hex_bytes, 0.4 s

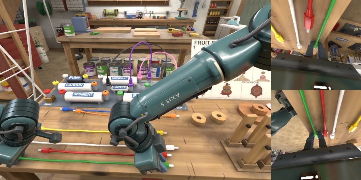R 78 387 193, 50 87 -2, 5 0 100, 17. L -365 387 213, -51 86 1, -4 -1 -100, 16. Base. Head 2 33. Camera 403, 0 55 84, 100 0 0

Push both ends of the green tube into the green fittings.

7EC7FF7CE8068717FEFFF7E38037C280286E7FDFFF800800800800800
